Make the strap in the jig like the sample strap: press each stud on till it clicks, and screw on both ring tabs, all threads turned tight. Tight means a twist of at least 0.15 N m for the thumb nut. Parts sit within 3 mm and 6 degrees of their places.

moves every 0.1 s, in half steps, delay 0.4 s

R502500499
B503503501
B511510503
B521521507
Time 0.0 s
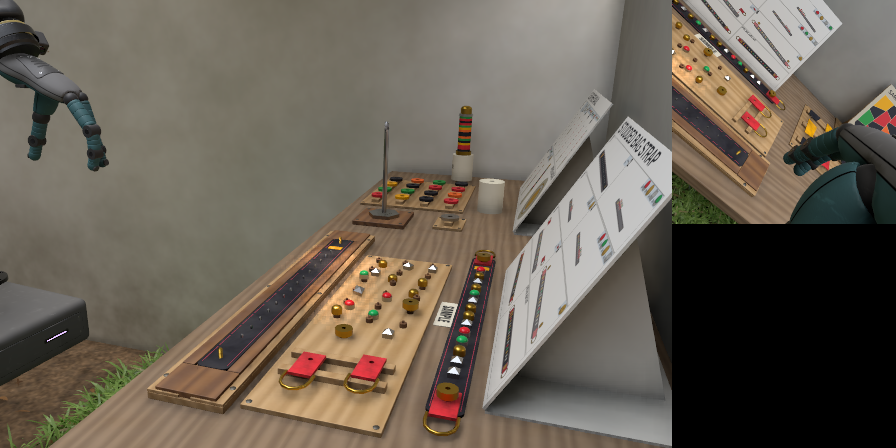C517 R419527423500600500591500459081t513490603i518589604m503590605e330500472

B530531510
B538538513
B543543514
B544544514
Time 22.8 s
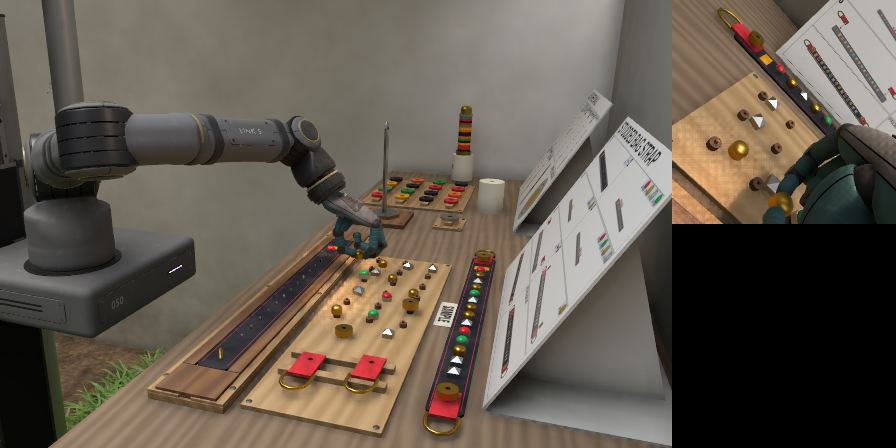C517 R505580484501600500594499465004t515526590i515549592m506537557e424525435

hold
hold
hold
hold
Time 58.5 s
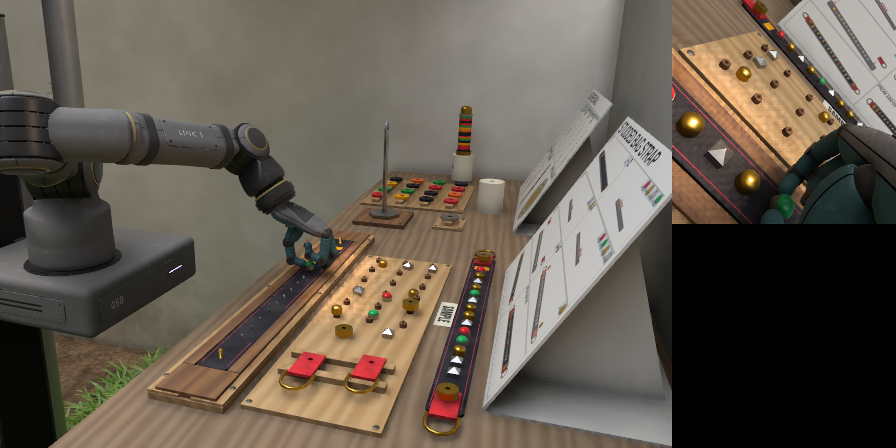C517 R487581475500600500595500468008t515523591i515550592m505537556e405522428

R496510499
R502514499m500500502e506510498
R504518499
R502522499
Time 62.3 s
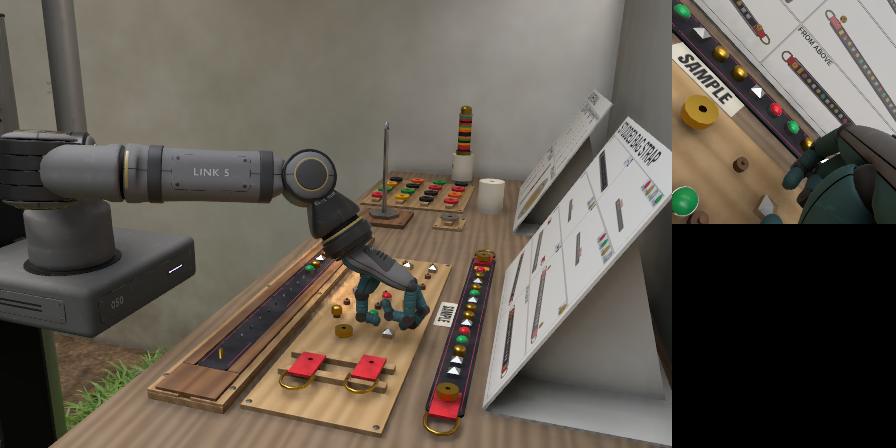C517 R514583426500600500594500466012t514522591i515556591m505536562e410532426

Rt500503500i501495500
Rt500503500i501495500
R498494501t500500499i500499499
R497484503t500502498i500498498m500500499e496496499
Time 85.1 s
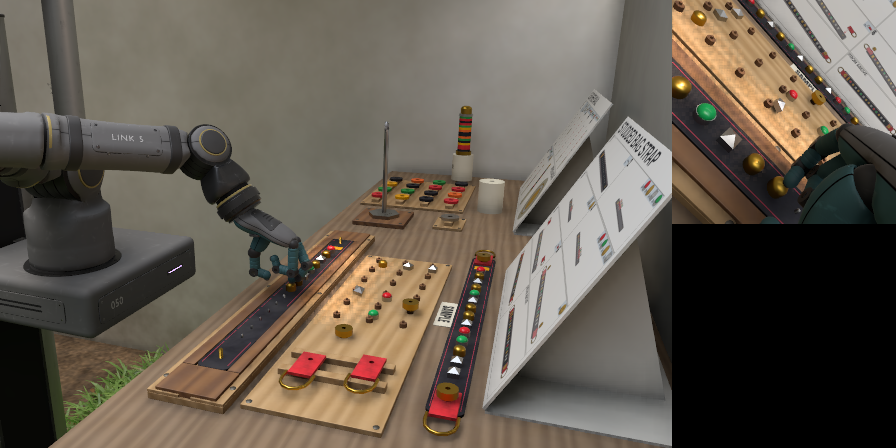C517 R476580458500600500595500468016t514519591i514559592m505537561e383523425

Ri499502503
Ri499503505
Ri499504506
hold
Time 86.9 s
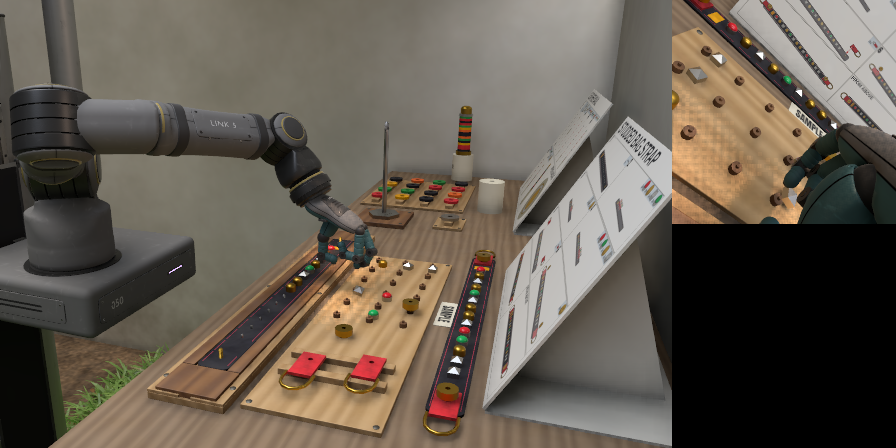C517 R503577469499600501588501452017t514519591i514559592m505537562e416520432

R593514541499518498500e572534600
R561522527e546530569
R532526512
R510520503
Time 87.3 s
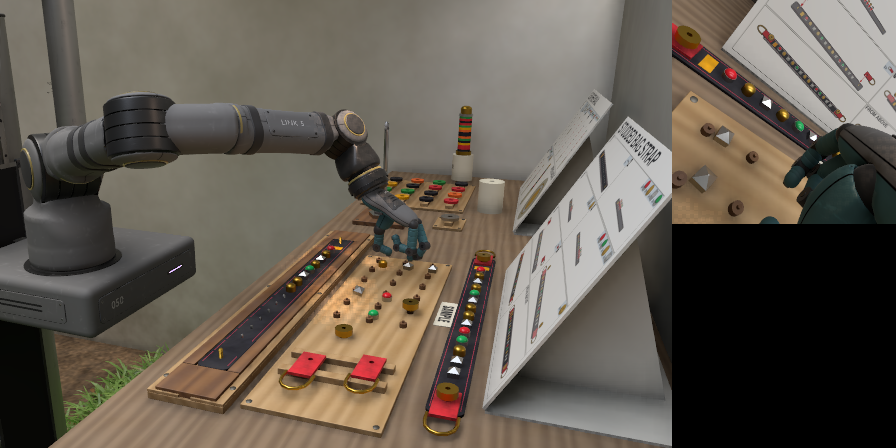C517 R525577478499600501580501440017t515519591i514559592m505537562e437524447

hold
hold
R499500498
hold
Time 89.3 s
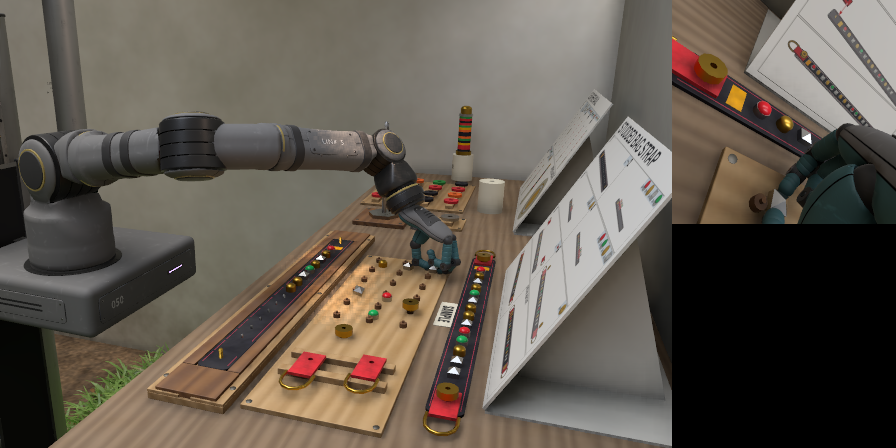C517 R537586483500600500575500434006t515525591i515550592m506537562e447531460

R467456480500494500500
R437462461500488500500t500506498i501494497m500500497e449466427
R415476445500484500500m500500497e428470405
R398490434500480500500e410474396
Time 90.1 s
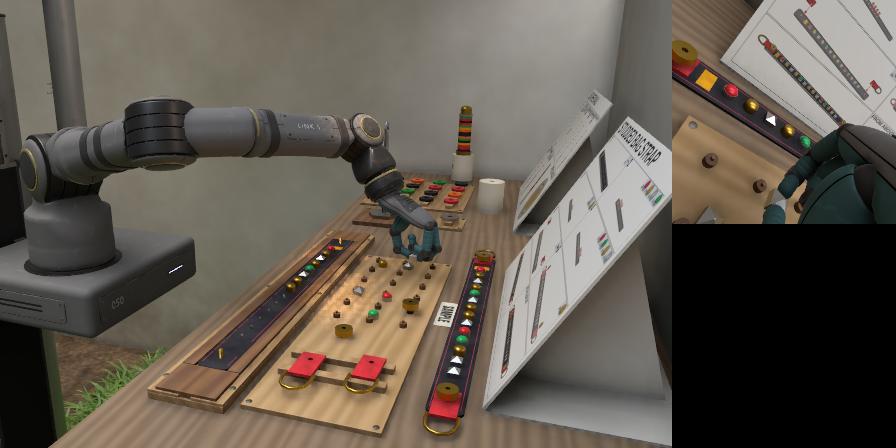C517 R526578476500600500580500440004t515526590i515548591m506537558e440525450

R391500433501480502500
R391500433501480502500
R394500434501480502500m500501498e360506465
R402502439501480502500e366514476
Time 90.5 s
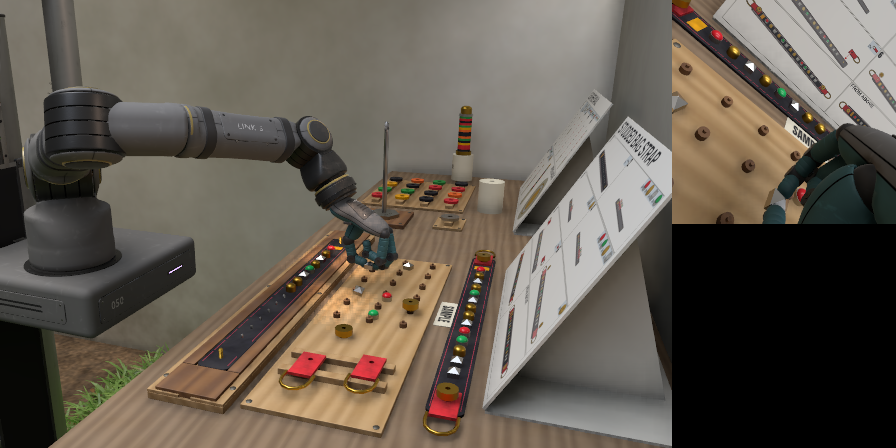C517 R508578466501600500587499450004t515526590i515548592m506537555e421521435

R415502447501482502500
R440506462
R464512477500492500500
R483510489
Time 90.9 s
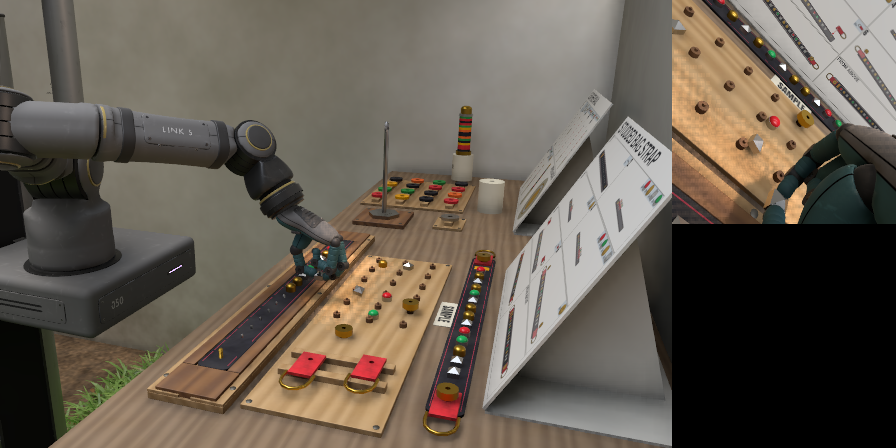C517 R489578455500600500592500461004t515526590i515548592m506537553e398520427

R494506496501498502500
hold
hold
hold
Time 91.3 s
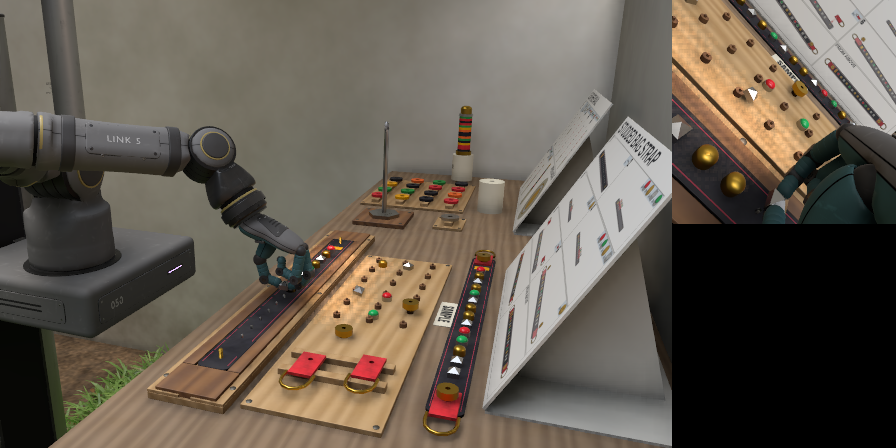C517 R479580449500600500595500468004t515526590i515548592m506538552e382523426

hold
hold
R502500499
hold
R502502499
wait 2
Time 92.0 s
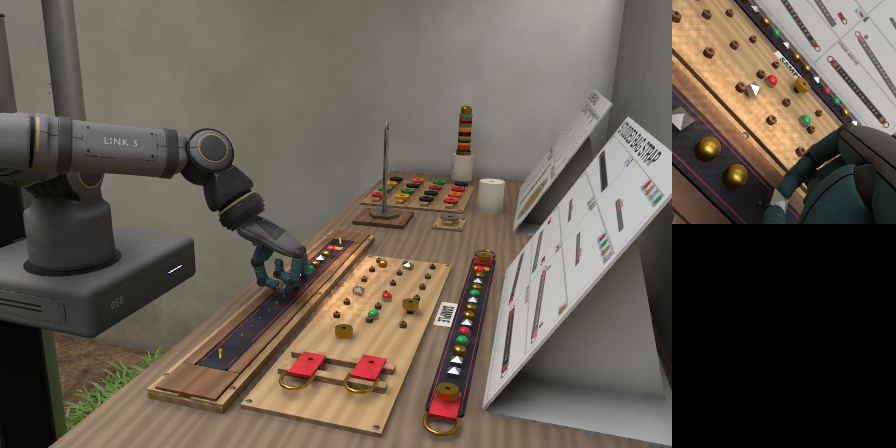C517 R479580449499600500595501468004t515526590i515548592m506538552e381523426

hold
R501502504499514498500
R503504508499524498500
R503508508500524500500
R501508504
R501510502
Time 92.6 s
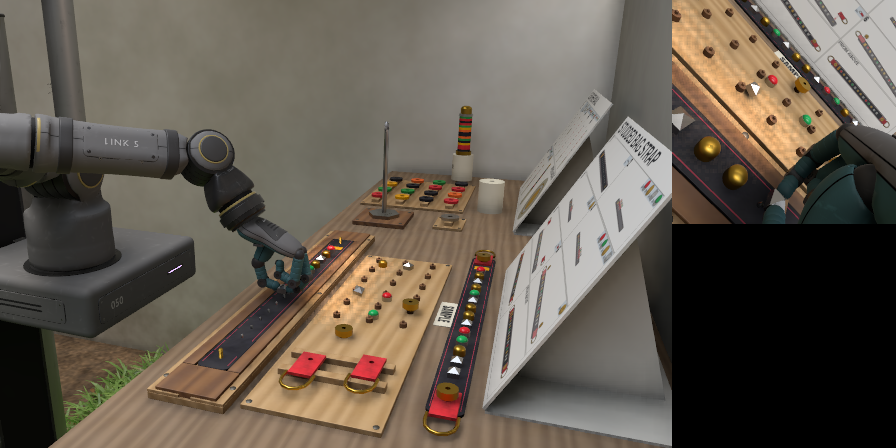C517 R479580449500600500595501468004t515526590i515548592m506538552e381523426

R500510500
hold
hold
hold
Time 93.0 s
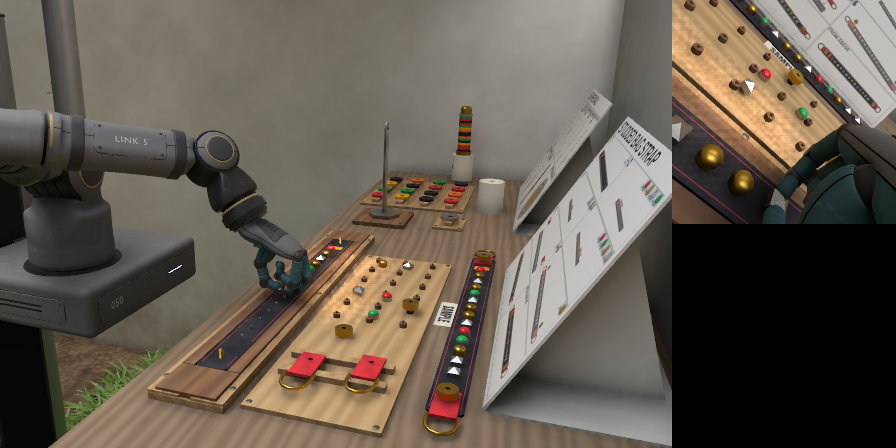C517 R479582450500600500590500457004t515526590i515548592m506538552e384521426

Rt499504499i501495497
Rt500501500i501498499
Rt500499500i500501500
Rt500499500
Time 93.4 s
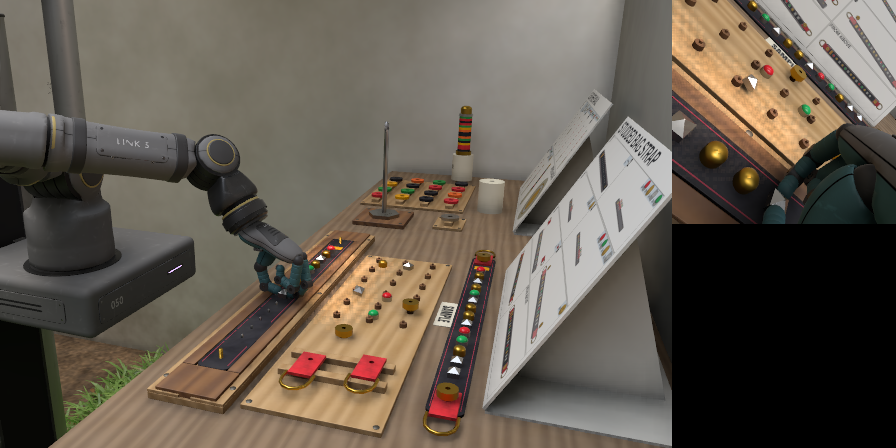C517 R479583450500600500590500457004t515526590i515548592m506538552e384522426

Rt500498500i499502500
Rt500497500i499503500
Rt500494501i499508500m500500502
Rt499493501i499509500m500499505
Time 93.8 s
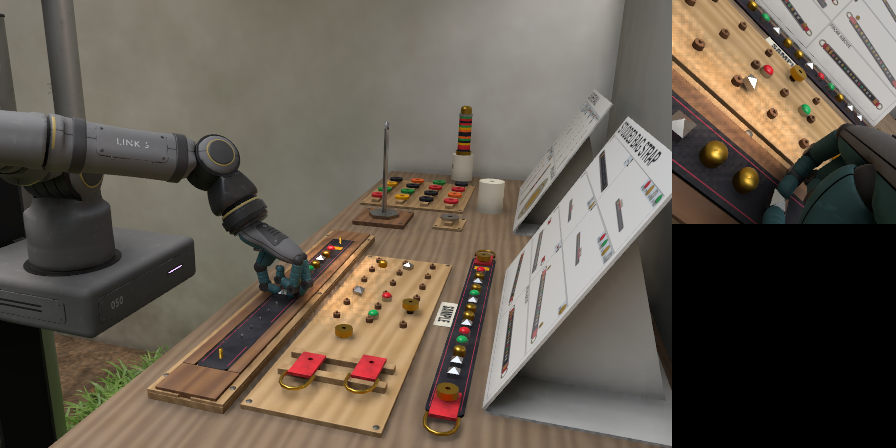C517 R479583450500600500590500457005t515526590i516548592m506538552e384522426

Rt499497500
Rm500500505
Ri500501499m500500505
R500496500t500501500
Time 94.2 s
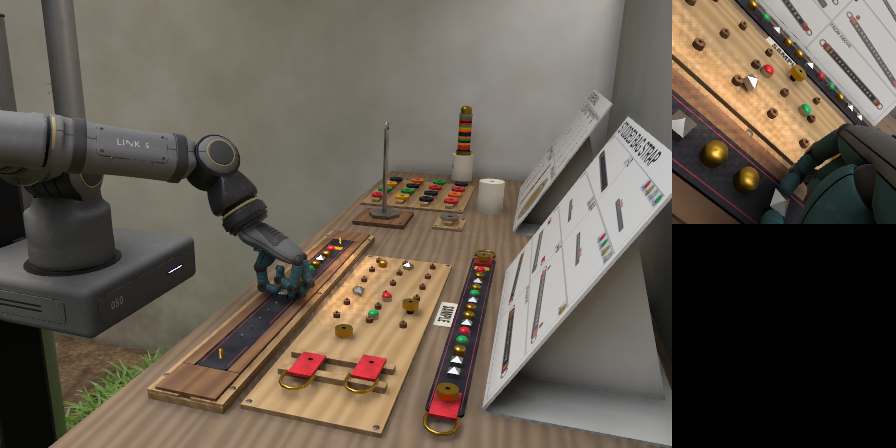C517 R479583450500600500590500457011t515522591i515553592m506538553e384522426

R500490500m500500503
R500482500
R498478501
R484484508e484500502
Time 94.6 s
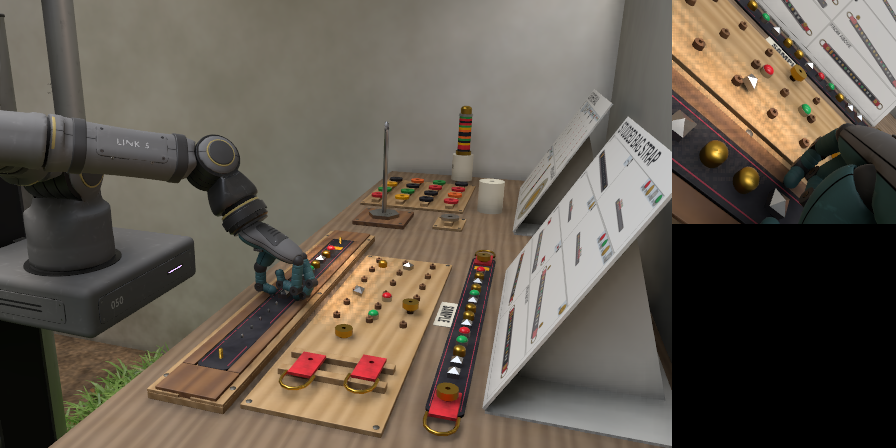C517 R479583450500600500590500457017t514519591i514559592m506537559e384522426

R467492516
R469498515
hold
R495500504
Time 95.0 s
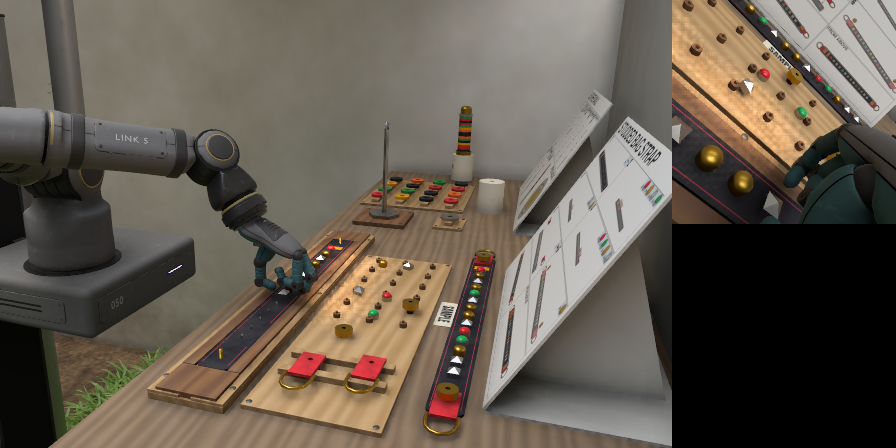C517 R479581450500600500590500457016t514519591i514559591m506537562e384521426

hold
hold
hold
hold
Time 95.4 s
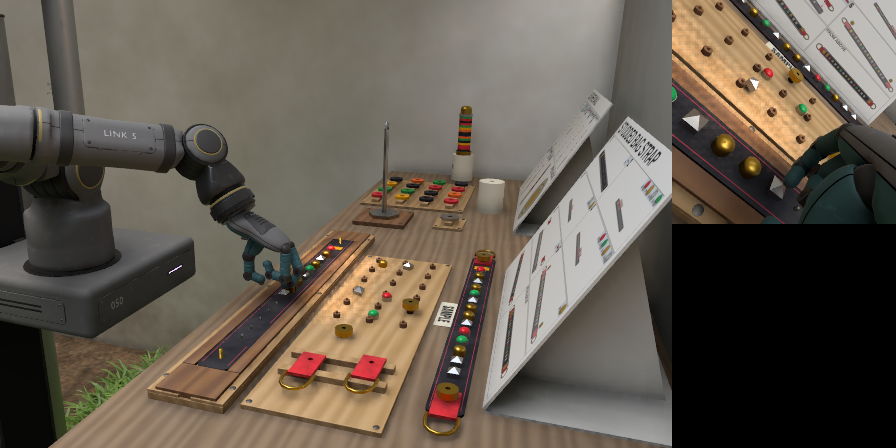C517 R474580452500600500590500457016t514519591i514559591m506537562e380521426

R501502497
R501504497
R501508497
R502512499
R502516499
R504522499i500501501
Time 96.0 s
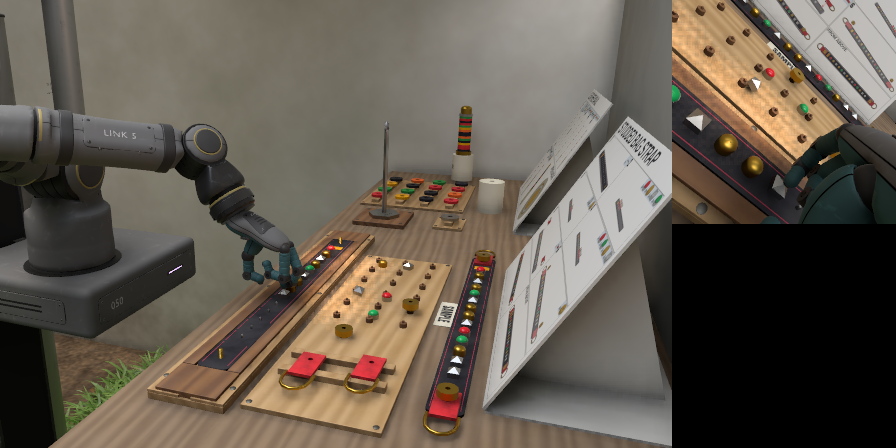C517 R474580452500600500590500457016t514519591i514559591m506537562e380521427

hold
Ri499502504
Ri499503506
Ri499504506
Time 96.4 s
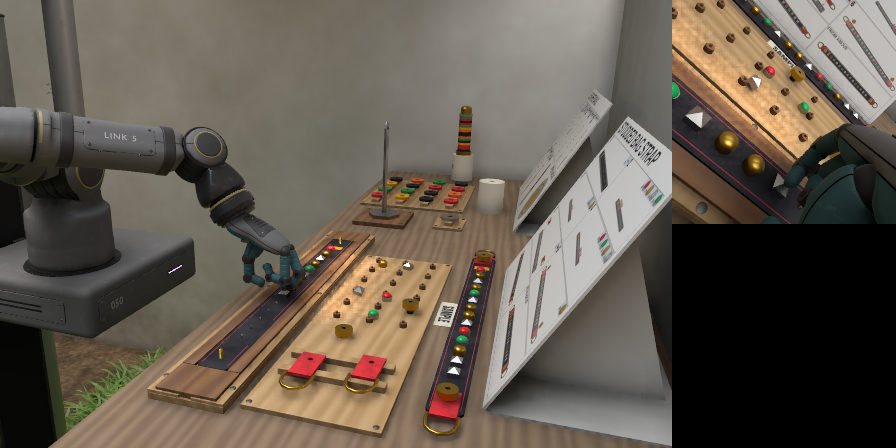C517 R475581452500600500590500457016t514519591i514558590m506537562e380521426

Ri499505507
R499514503i498506507
R505500502501496504500i498507507
R516486503501490504500i498508507
R549484506501472504500
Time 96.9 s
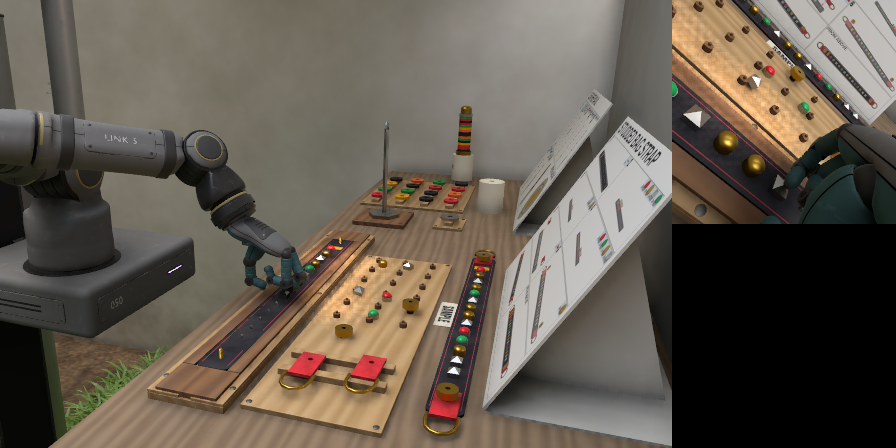C517 R475581452501600500590499457015t514520591i515556588m506537562e381521426

R585488506501454502500i499508504e558520490
R612492509500438500500i501498497e583532489
R624496509500432500500i501496496e595544492
R627498510499428498500i501496496e604552499
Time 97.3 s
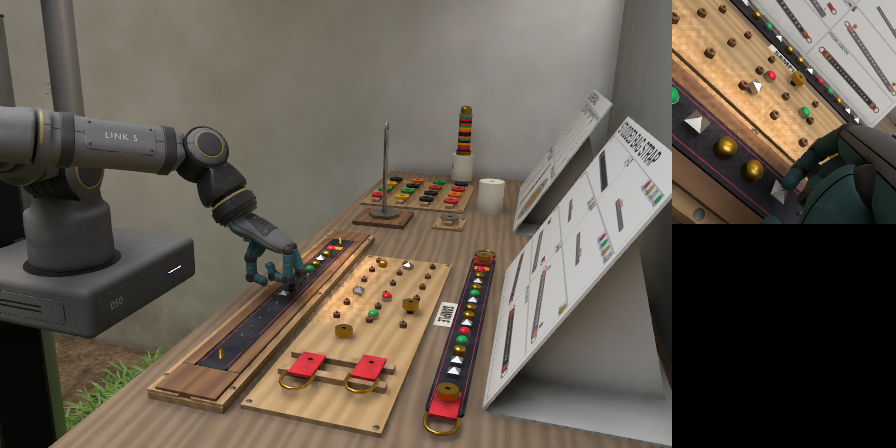C517 R476580452500600500592500460017t514519591i513561595m506537562e381521426

R626500508499428498500
R617504507501434497500
R600508507501444497500
R568516506501462497500
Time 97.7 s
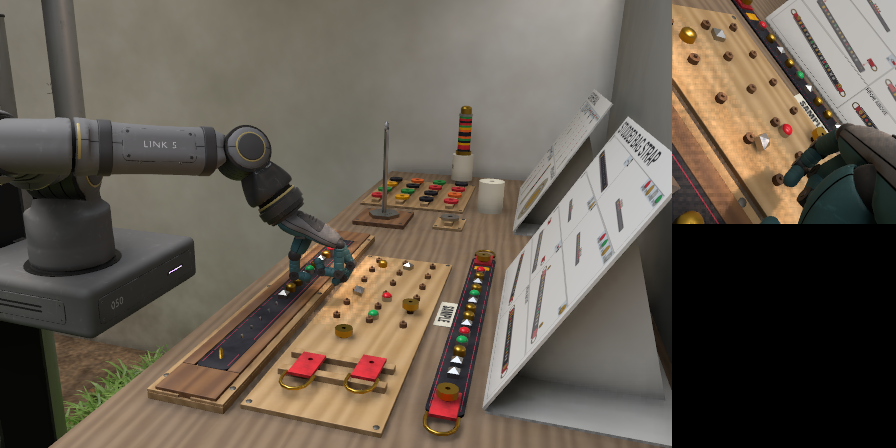C517 R494579453499600500600501494017t514519591i514561593m506537562e393525425

R536520504499478498500
R513518502
hold
hold
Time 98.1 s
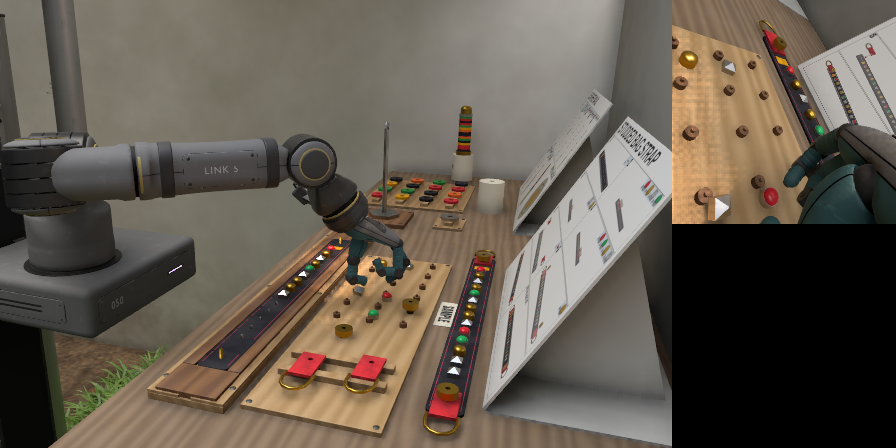C517 R513579454499600501595501531016t514519591i514560592m506537562e411534427

hold
R500512500t500501500i500497500
R500522500t500503500i500495500e502516499
R500524500t500503500
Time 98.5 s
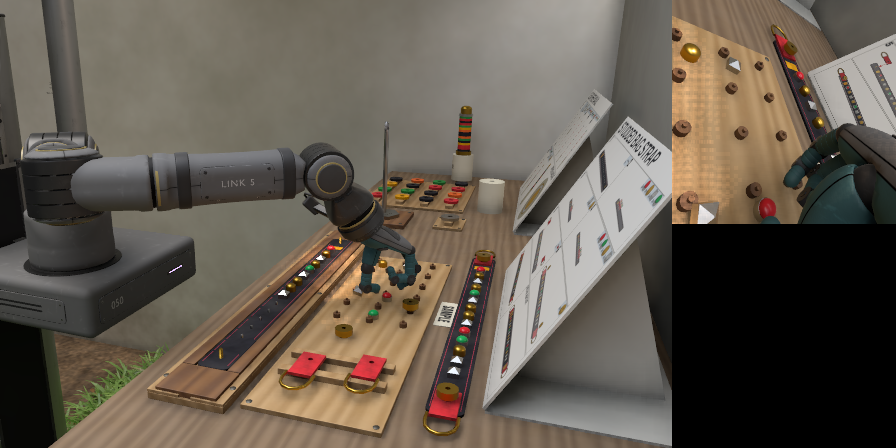C517 R516582454500600500593500537016t514519591i514560591m506537562e416537428

R500516500t500504500i500495500
R500508500i500495500
Rt500503500i500495500
Rt500503499i500495500
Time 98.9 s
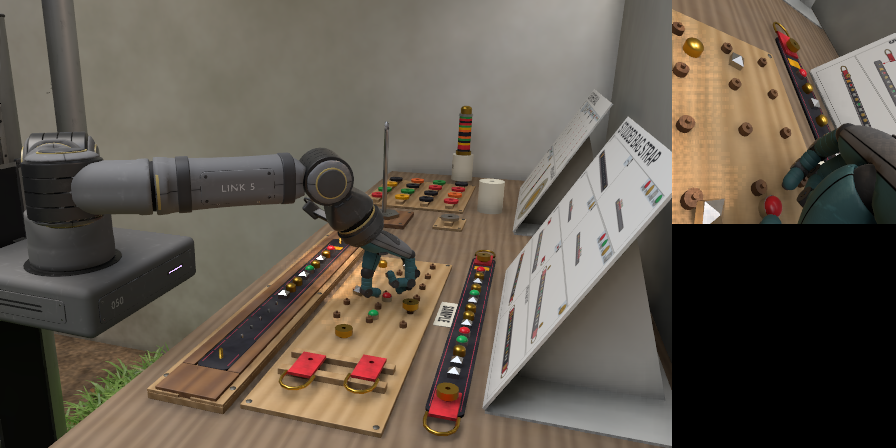C517 R516584454500600500593500536013t514521591i514556592m506537562e416538428

R500500500i500495500
R500492500t500499499i500499499
R495480498500502500500t500501499i500498499m500500498
R476468492500512500500m500500497
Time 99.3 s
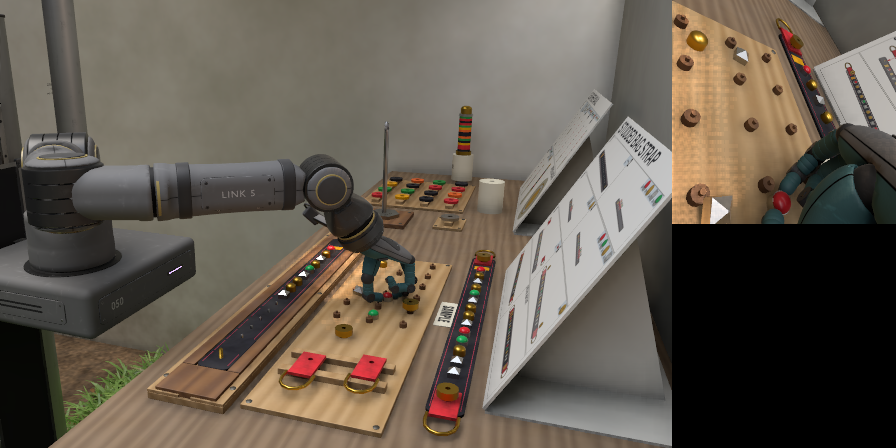C517 R516586455500600500593500536007t514525591i515551592m506537562e416539428

R449464482500526500500t501504499i501497499
R416472473500542500500m500500497e410456473
R390484465500556500500i501496499e385450475
R375494460500564500500m500500497e371450482
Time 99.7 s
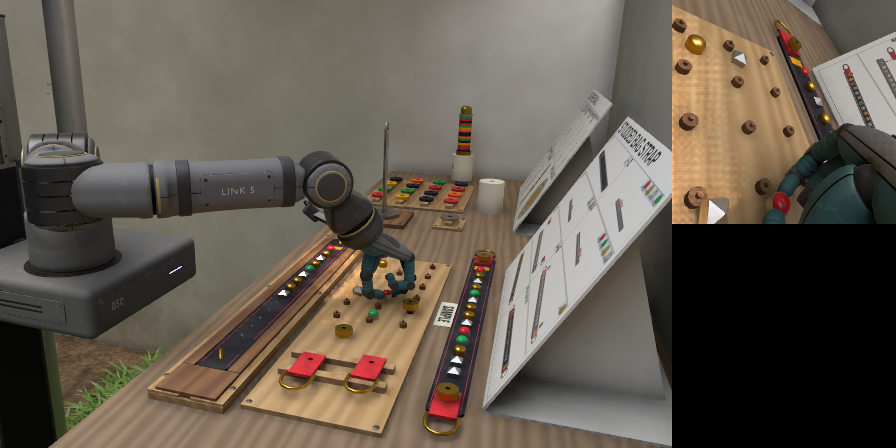C517 R516584454500600500593500536006t514525590i515549591m506537561e416539428

R371500459501566502500t500503499e371452495
R380502462501560502500m500500498
R394502465501554502500
R420502473501540502500
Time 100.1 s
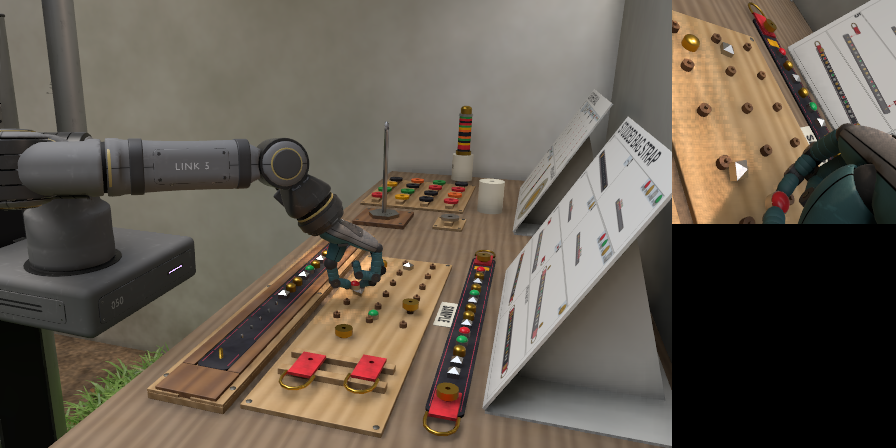C517 R502580450500600500599500511005t515526590i516549592m506537558e403532424

R447502483501526502500
R473504490501514502500
hold
hold
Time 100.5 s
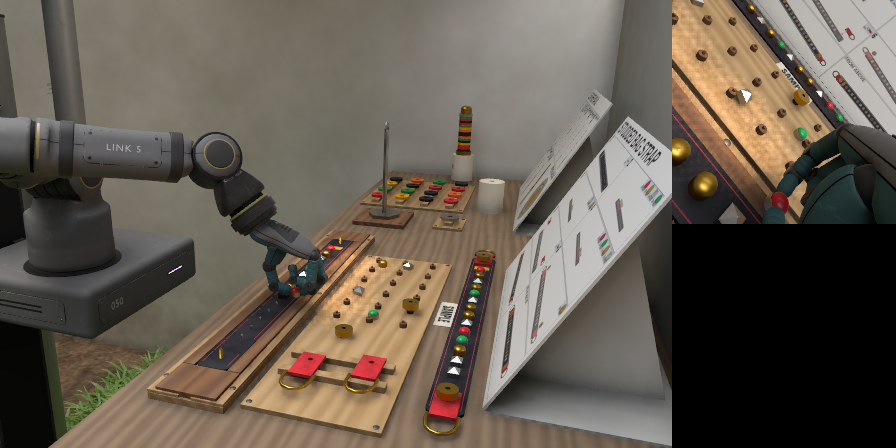C517 R482580444500600500597500476005t515526590i516549592m506537556e382524425

hold
hold
R503502503
R505504507
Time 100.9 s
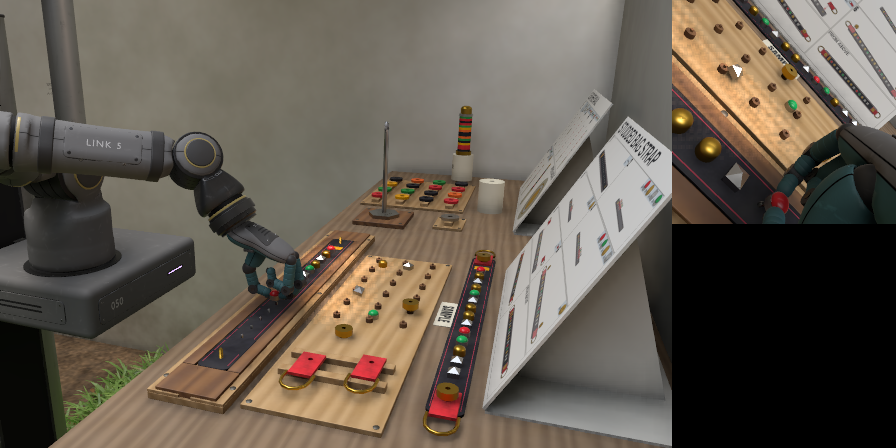C517 R476580443500600500595500468005t515526590i516549592m506537556e376522427

R505506507
R504508505
R503510501
R500510500
R500508500
hold
